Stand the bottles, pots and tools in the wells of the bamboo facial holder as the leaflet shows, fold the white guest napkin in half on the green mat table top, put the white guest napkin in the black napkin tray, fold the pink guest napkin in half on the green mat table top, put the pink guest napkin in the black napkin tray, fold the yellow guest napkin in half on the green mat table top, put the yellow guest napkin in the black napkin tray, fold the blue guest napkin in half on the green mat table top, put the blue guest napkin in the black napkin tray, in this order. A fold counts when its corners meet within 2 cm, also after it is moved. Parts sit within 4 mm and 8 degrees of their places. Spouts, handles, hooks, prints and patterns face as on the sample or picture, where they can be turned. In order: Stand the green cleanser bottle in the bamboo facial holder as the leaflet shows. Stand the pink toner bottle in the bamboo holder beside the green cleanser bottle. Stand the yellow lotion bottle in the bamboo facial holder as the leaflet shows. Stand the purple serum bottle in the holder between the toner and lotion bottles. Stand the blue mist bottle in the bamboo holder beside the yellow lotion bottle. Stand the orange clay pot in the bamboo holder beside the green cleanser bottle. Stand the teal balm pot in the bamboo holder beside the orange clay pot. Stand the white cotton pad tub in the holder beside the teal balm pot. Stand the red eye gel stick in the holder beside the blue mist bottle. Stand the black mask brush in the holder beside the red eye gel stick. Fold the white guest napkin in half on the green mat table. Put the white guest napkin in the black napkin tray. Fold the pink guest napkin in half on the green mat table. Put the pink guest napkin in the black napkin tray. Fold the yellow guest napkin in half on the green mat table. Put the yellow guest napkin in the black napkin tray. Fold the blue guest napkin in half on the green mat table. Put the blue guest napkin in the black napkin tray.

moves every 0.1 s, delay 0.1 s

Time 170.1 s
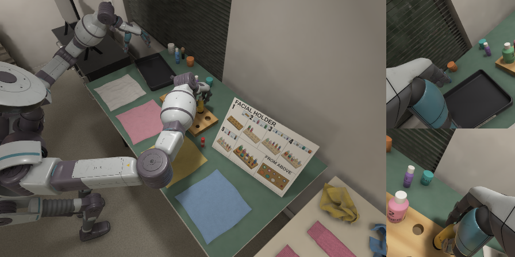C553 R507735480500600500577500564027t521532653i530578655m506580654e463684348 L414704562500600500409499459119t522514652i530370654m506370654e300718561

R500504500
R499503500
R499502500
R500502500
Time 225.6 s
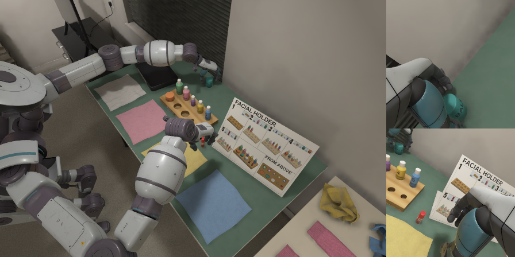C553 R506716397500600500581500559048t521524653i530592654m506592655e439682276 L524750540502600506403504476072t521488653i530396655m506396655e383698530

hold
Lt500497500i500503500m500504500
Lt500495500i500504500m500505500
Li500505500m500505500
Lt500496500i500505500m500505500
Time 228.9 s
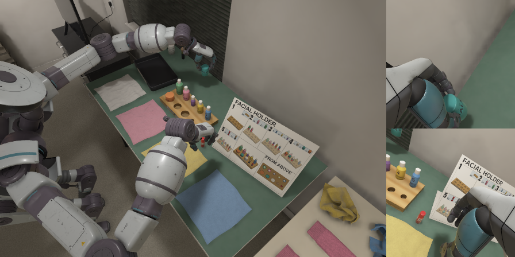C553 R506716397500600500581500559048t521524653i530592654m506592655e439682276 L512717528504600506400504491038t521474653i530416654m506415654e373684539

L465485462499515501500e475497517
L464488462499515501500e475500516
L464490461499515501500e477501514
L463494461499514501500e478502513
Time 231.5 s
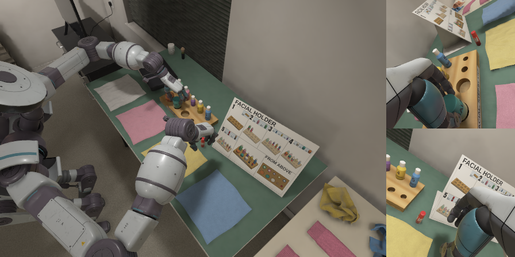C553 R506716397500600500581500559048t521524653i530592654m506592655e439682276 L473742487505600503409504541038t522473653i530415654m506415654e348699554

L501501500
L501501500
L500501500
L500502500
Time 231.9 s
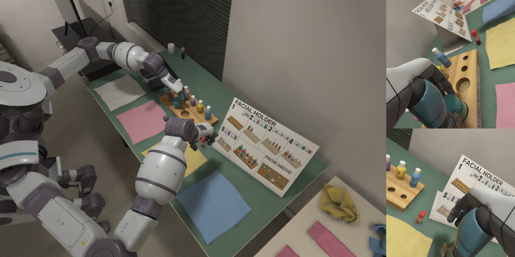C553 R506716397500600500581500559048t521524653i530592654m506592655e439682276 L473742487505600503409504541038t522473653i530415654m506415654e348699554

L500502500
L500503500
L500503500
L500504500
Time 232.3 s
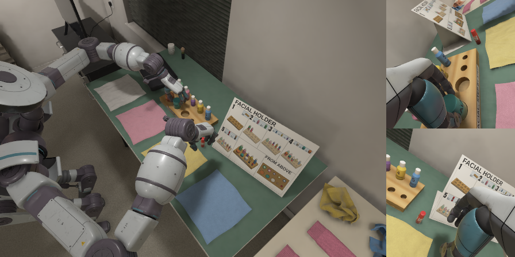C553 R506716397500600500581500559048t521524653i530592654m506592655e439682276 L473743487505600503409504541038t522473653i530415654m506415654e348700554

L500505500
L500506500
L500506500
L500505500
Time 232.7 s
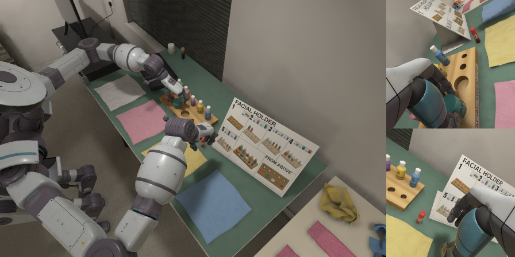C553 R506716397500600500581500559048t521524653i530592654m506592655e439682276 L473746487505600503409504541038t522473653i530415654m506415654e348701554

L499505500
L499504500
L500504500
L501503500
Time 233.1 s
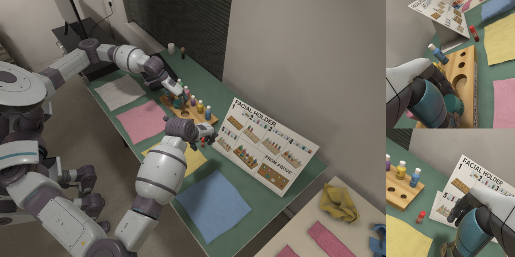C553 R506716397500600500581500559048t521524653i530592654m506592655e439682276 L473748487505600503409504541038t522473653i530415654m506415654e348702554

L500503500
L500503500
hold
L500500500
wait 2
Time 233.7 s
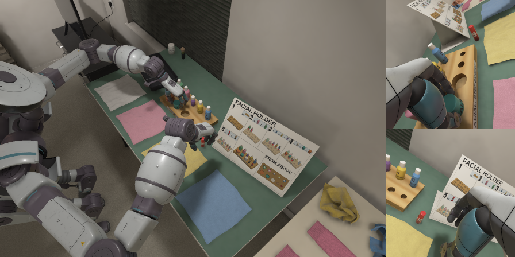C553 R506716397500600500581500559048t521524653i530592654m506592655e439682276 L473748487505600503409504541038t522473653i530415655m506415654e348702553

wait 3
Lt500487498i500509498m500504499
Lt500494499i500504499m500502499
Lt500501500i500499500m500499500
hold
Lt500501500i500499500m500499500
Lm500499500
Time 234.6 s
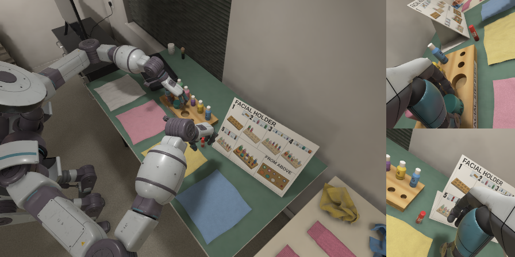C553 R506716397500600500581500559048t521524653i530592654m506592655e439682276 L473748487505600503409504541043t522476653i530413655m506413654e348702553

Lt500502500i500498500m500498500
Lt500506500i500493500m500494500
Lt500509500i500489500m500490500
Lt500506500i500492500
Lt500501500
hold
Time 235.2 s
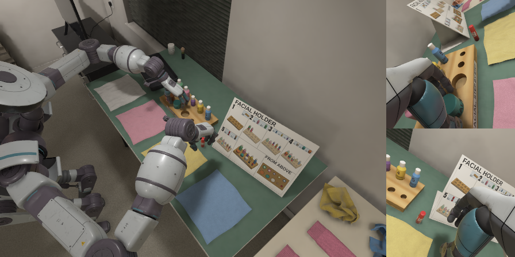C553 R506716397500600500581500559048t521524653i530592654m506592655e439682276 L473748487505600503409504541058t522482653i530403655m505403654e348702553

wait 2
L500488500t500502500i500498500m500498500
L500474500t500505500i500494500m500495500
L500457499t500509500i500491500m500492500
L499450500500499500500m500493500e503478500
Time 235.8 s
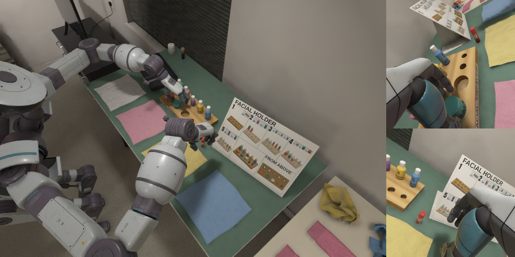C553 R506716397500600500581500559048t521524653i530592654m506592655e439682276 L473741487505600503409504541064t522484653i530400655m505400654e349699553

L498447508e500475501
L495453519500497500500e494478503
L492469535499494500500e483487507
L490483548499491500500e474494510
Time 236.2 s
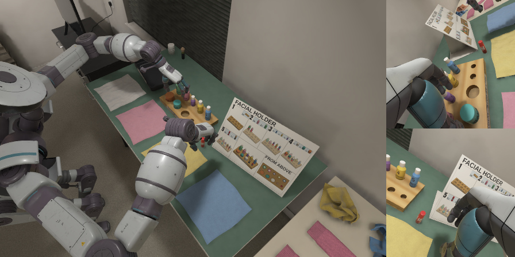C553 R506716397500600500581500559048t521524653i530592654m506592655e439682276 L472723490506600503408504539076t522490653i530394655m505394654e348692554

L488494555499490500500e472498510
L488496555499490500500e473499509
L489497555499490500500e474499508
L489497555500489500500e475499507
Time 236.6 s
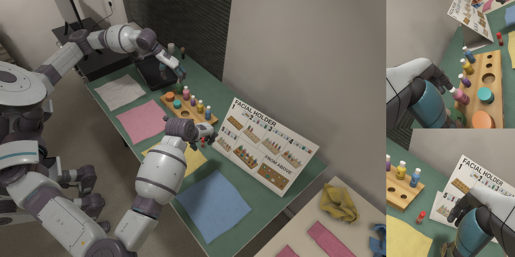C553 R506716397500600500581500559048t521524653i530592654m506592655e439682276 L468719511505600502404505527076t522490653i530394655m505394654e337690558

L489497555500489500500e476499506
L489498556500490500500e479500505
L490499556500490500500e482499504
L492501556500489500500e485499503
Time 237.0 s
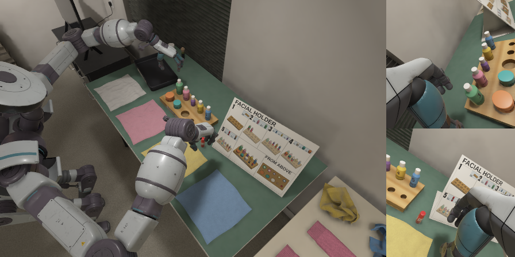C553 R506716397500600500581500559048t521524653i530592654m506592655e439682276 L464717534505600502401505512076t522490653i530394655m505394654e328690561

L493501555500489500500e489499502
L493502555500490500500e490501502
L494503556500490500500e493501501
L495505556500490500500e497500501
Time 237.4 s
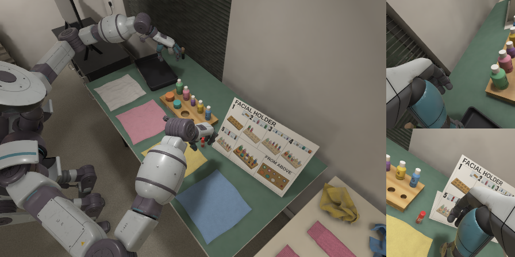C553 R506716397500600500581500559048t521524653i530592654m506592655e439682276 L461718559504600502400505496076t522490653i530394655m505394654e322690562

L496504556500489500500e497500500
L496507555500489500500e501501500
L497505555500489500500e503501499
L497507556500490500500e507500499
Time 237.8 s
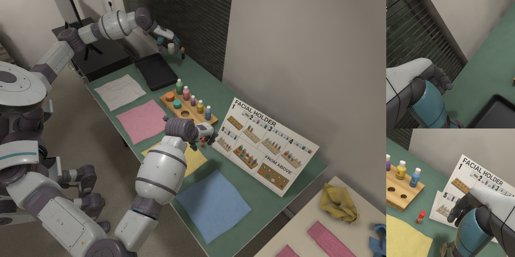C553 R506716397500600500581500559048t521524653i530592654m506592655e439682276 L460720582504600501402504481076t522490653i530394655m505394654e322690562

L497507556500490500500
L497507556500489500500
L497506555501489500500
L498506555501490500500
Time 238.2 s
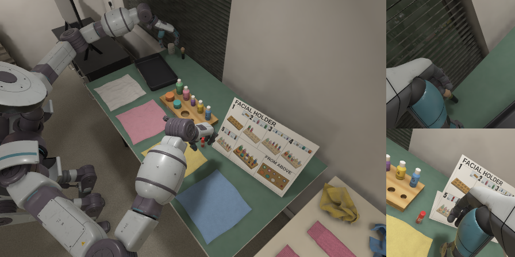C553 R506716397500600500581500559048t521524653i530592654m506592655e439682276 L459723605503600500406503466076t522490653i530394655m505394654e327691561

L498507555501490500500e522496494
L498510554501490500500
L498518543501492500500
L499528529501495500500
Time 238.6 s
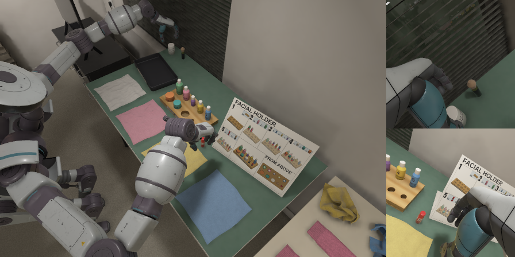C553 R506716397500600500581500559048t521524653i530592654m506592655e439682276 L458725625503600501411503455076t522490653i530394655m505394654e335690559

L501530515
L501525505
L501513500
hold
